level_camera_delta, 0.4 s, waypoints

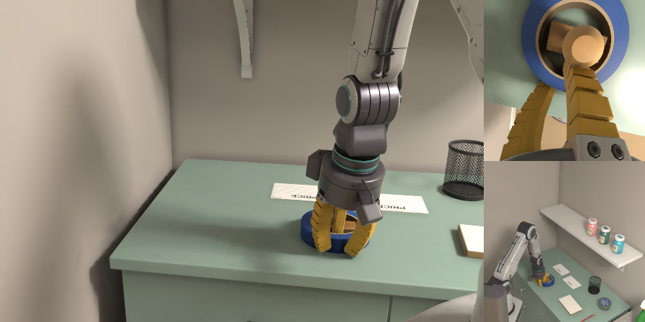R 149 387 691, -5 98 21, 93 -3 36, 27. Camera 401, 0 34 94, 100 0 0

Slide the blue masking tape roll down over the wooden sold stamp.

R501444494500500500499
